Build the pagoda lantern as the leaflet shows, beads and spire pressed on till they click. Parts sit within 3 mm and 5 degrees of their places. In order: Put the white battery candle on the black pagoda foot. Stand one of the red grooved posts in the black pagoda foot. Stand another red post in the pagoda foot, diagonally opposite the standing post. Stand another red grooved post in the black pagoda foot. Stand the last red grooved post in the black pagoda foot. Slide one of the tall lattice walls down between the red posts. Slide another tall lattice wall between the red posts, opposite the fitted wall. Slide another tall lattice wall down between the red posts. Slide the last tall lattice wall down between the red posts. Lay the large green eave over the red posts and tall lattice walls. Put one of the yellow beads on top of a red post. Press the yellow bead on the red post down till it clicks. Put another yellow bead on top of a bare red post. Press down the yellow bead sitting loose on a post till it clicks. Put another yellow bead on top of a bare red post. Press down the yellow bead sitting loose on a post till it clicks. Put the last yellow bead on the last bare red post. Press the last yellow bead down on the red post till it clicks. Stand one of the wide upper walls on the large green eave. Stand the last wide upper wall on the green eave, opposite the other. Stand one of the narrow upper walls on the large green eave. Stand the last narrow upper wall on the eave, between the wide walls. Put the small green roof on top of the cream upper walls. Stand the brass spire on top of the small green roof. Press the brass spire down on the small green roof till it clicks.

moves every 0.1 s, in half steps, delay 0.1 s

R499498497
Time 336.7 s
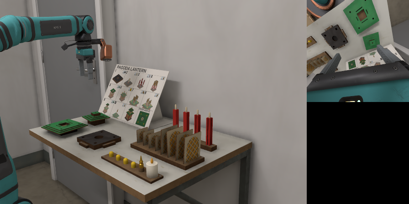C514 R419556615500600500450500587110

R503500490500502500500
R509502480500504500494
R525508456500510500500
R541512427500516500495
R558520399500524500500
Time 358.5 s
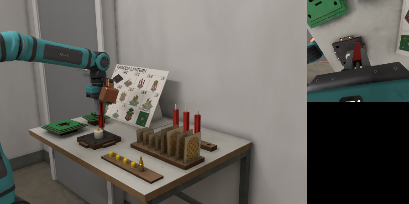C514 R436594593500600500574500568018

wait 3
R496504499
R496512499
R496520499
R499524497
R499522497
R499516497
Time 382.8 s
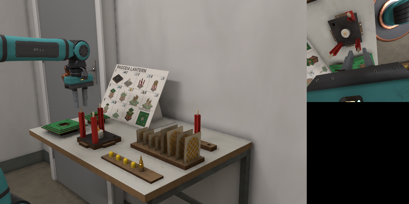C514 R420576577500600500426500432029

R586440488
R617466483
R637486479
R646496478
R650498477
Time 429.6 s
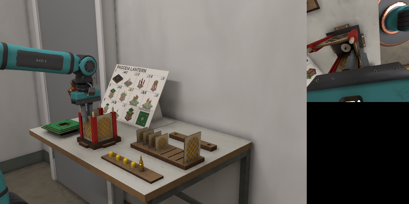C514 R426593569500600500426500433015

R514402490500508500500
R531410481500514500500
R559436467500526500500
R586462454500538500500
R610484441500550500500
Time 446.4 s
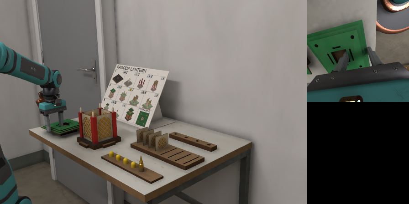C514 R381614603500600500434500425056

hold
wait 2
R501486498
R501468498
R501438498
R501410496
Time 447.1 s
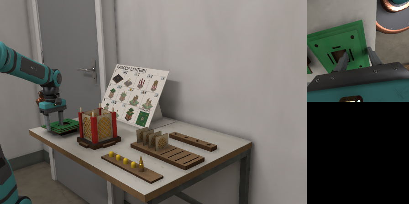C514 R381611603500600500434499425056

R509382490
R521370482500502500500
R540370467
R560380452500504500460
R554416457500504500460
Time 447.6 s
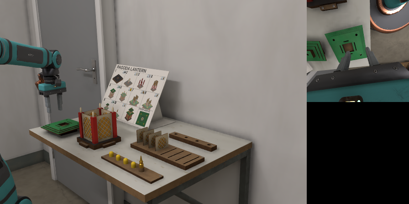C514 R384589600500600500433500426046

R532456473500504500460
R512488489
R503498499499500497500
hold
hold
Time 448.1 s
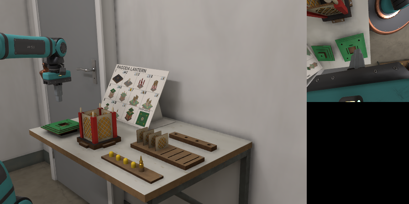C514 R391579595499600500432500427000

hold
R493508502500500500510
R488522505500500500526
R479548512
R471568518500500500521
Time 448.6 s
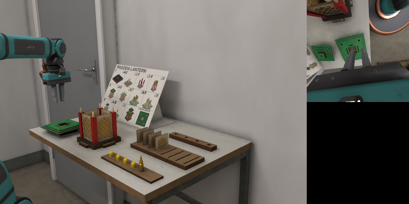C514 R390581596500600500432500427026

R465584522
R462590526500500500517
R463586524
R466580520502500501504
R474558515
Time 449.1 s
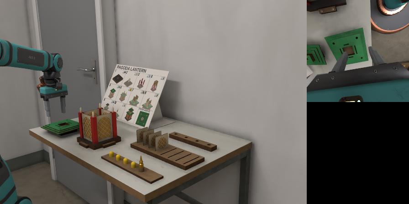C514 R384597600500600499432500427064

R484536510
hold
R496504501
R498500499500500500500
R499498497
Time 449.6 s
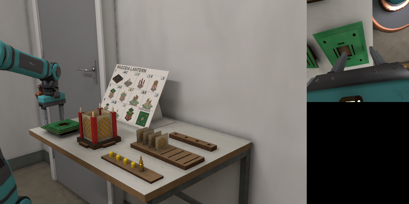C514 R381606603500600500432500427068

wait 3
R498498499
hold
hold
R498506499
R496518499
R496532499
R496542499
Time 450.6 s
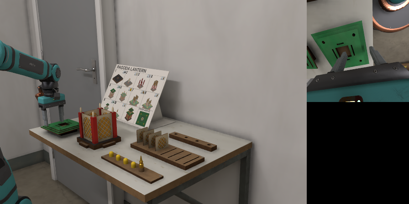C514 R380608603500600500432500427068

R499538497
R499528497
R499514497
hold
hold
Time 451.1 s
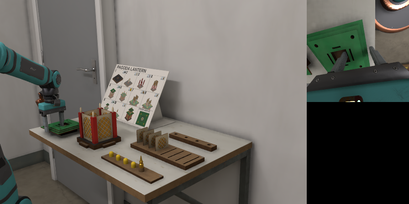C514 R380614603500600500432500427068

R498500499500500500460
R498500499500500500460
R499500497500500500460
R499500497500500500490
R499500497500500500490
R499500497500500500490
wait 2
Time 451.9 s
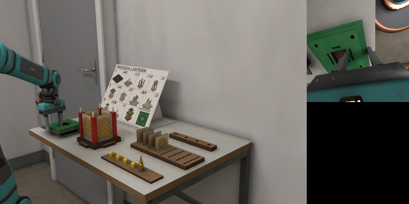C514 R380614603501600501432501427056

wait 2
R499494497
R499488497
R498482499
R498480499
R498480499500500500500
R501484498
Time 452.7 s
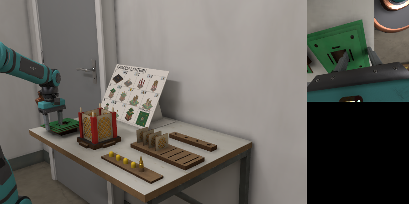C514 R380612603500600500432500427056

R501488498
hold
hold
hold
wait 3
R498488499
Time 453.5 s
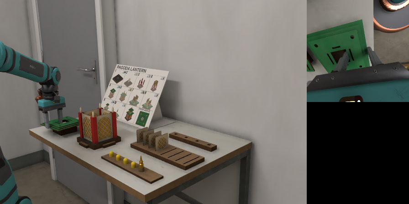C514 R380610603500600500432500427056

R498478499
R501456498
R503438497
R509418490
R518406485
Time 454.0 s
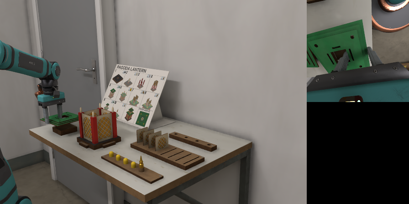C514 R381601602500600500432500427056

R530402474500502500500
R540406467
R553418458
R562430451499504497500
R571442443
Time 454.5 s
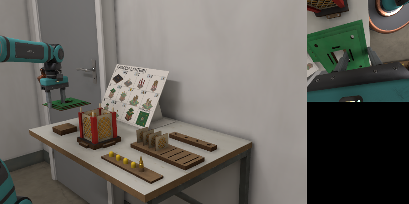C514 R390583595499600500431500428056

R578452441499504497500
R581462438501504498500
R582468436501504498500
R582468436501504498500
R584470437498504499500
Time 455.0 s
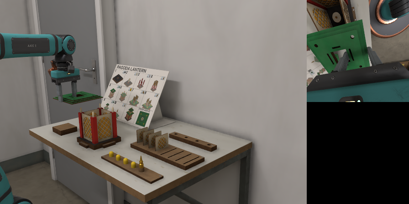C514 R407574582500600501429500430056

R584472437498504499500
R579478439499504497500
R568494446499504497500
R554512457
R539536471
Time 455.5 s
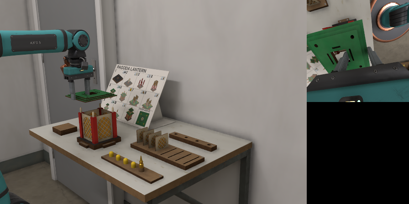C514 R423571571500600500427500432056

R525550481
R512548489
R504534495501502498500
hold
hold
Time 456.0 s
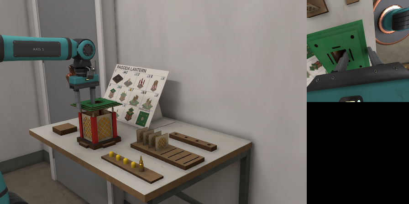C514 R426580568500600500426500432056

hold
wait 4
R498508499
R498518499
R498528499
R498530499
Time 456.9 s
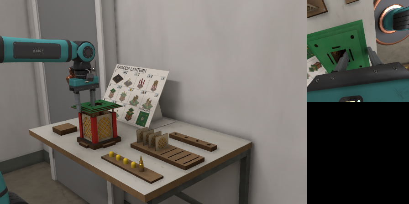C514 R426583568500600500426500433056

R498526499
R499522497
hold
hold
R498500499
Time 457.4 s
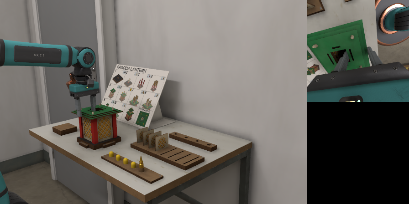C514 R426587568500600500426500433056

hold
hold
R498500499500500500511
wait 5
R498484499
R499468497
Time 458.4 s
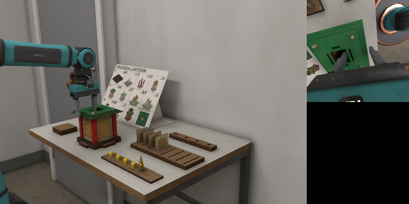C514 R426587568500600500426500433067

R502442494
R509428486500500500494
R523436469
R539462450500500500492
R560502425
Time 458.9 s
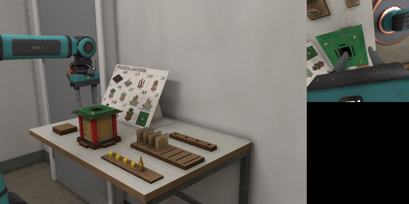C514 R429575564500600500426500432053

R575530406500500500492
R583550394
R586558391498500499492
R589560388
R588562390498500499493
